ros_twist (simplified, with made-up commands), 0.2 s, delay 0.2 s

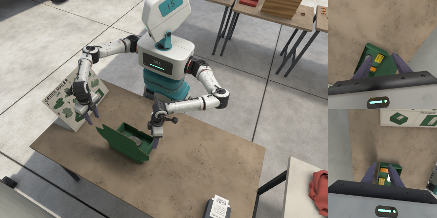R 590 -162 261, 0 0 -100, -100 2 0, 45. L 524 192 231, 11 -6 -99, 81 58 5, 75. Base. Camera 981 451 1220, -55 -25 -80, -47 88 4

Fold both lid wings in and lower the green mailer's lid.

right_twist: {linear: {x: 0.000, y: 0.000, z: 0.000}, angular: {x: 0.00, y: 0.00, z: 0.00}}
right_gripper: {position: 0.045}
left_twist: {linear: {x: 0.161, y: 0.055, z: 0.057}, angular: {x: 0.15, y: 0.14, z: -1.23}}
left_gripper: {position: 0.069}
cmd_vel: {linear: {x: 0.000, y: 0.000}, angular: {z: 0.00}}
